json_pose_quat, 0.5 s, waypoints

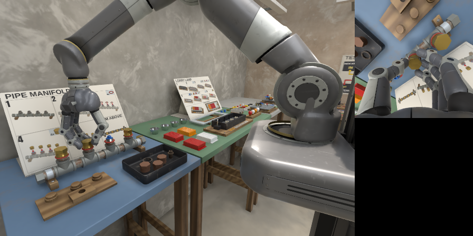R 662 141 960, 0 0 -100, 87 50 0, 27, tips 0 -24 175, 30 14 175, 0 27 178, -30 14 175. Base. Camera 119 510 1199, 45 -85 -27, -89 -47 -1
{"arm": {"position": [0.662, 0.141, 0.960], "rotation": [0.002, -0.500, -0.866, 0.000], "gripper": 0.027, "thumb": [0.000, -0.024, 0.175], "index": [0.030, 0.014, 0.175], "middle": [0.000, 0.027, 0.178], "ring": [-0.030, 0.014, 0.175]}, "base": [0.000, 0.000, 0.000]}

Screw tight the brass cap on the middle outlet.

{"arm": {"position": [0.664, 0.142, 0.961], "rotation": [0.000, -0.873, -0.488, 0.002], "gripper": 0.012, "thumb": [0.000, 0.004, 0.163], "index": [0.030, 0.008, 0.173], "middle": [0.000, 0.004, 0.171], "ring": [-0.030, 0.007, 0.173]}}
